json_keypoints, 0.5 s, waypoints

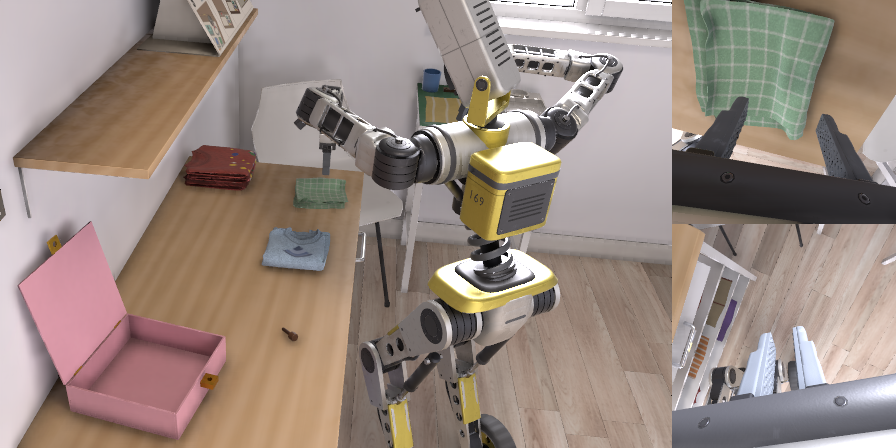R 394 -248 251, 30 2 -95, 6 -100 0, 18. L 566 92 81, -3 2 -100, 87 -50 -3, 66. Base. Camera -1008 992 1002, 73 -44 -53, -48 -87 6
{"right": {"points": [358.4, -250.2, 365.3, 393.0, -228.4, 250.8, 395.2, -266.8, 250.7]}, "left": {"points": [569.7, 90.3, 200.5, 603.5, 71.0, 79.1, 528.9, 113.7, 82.0]}, "base": [0.0, 0.0, 0.000]}

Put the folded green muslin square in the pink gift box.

{"left": {"points": [579.5, 98.9, 153.5, 614.9, 83.1, 32.1, 537.2, 119.6, 35.0]}}
